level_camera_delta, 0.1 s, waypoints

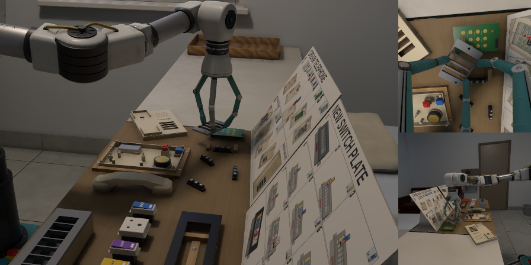R 53 459 1123, 1 100 3, 73 2 -68, 55, tips 0 -40 200, 25 19 198, -24 19 198. Camera 1295, 1 40 92, 100 -2 0

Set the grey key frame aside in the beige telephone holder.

R492494431499404498485t500510498i498494499m502494499
